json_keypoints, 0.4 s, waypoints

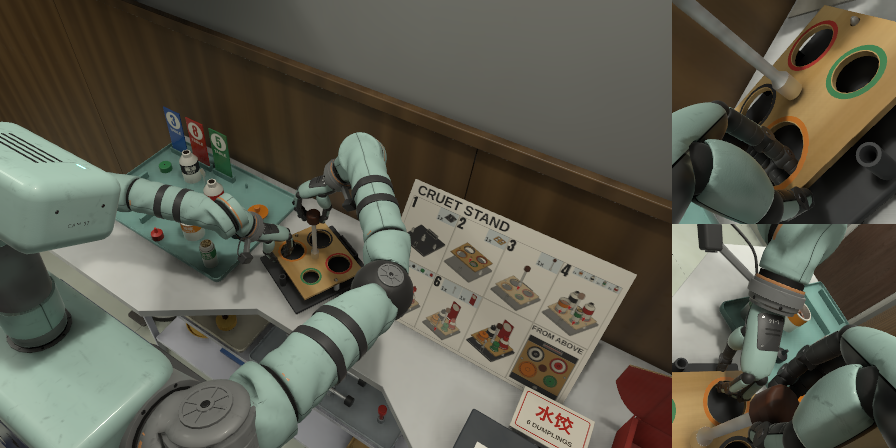R 556 -11 978, 0 -1 -100, -30 95 -1, 24, tips 13 21 104, 18 57 105, 4 57 105. L 513 57 844, 0 0 -100, -91 42 0, 9, tips 13 -28 104, 17 -49 105, 4 -50 105. Base. Camera -34 -464 1765, 56 38 -74, 56 -83 0
{"right": {"points": [556.2, -9.9, 1097.6, 562.8, -31.8, 977.7, 549.8, 10.1, 977.4], "thumb": [13.0, 20.6, 104.3], "index": [17.6, 57.2, 105.3], "middle": [3.5, 57.0, 105.2]}, "left": {"points": [512.4, 56.6, 963.7, 499.9, 62.7, 843.6, 525.9, 50.5, 843.7], "thumb": [12.9, -28.5, 103.8], "index": [17.5, -49.3, 105.3], "middle": [3.6, -50.2, 105.2]}, "base": [0.0, 0.0, 0.000]}

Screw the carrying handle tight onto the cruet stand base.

{"right": {"points": [556.2, -10.8, 1097.5, 549.2, -23.8, 977.5, 563.5, 1.4, 977.5], "thumb": [12.9, 30.0, 102.3], "index": [17.0, 51.0, 103.9], "middle": [3.6, 53.6, 104.4]}, "left": {"points": [512.7, 56.2, 963.1, 503.8, 60.3, 843.1, 521.9, 51.9, 843.1], "thumb": [15.1, -45.1, 97.4], "index": [17.3, -36.8, 100.2], "middle": [3.8, -46.1, 103.7]}, "base": [0.0, -0.7, 0.000]}
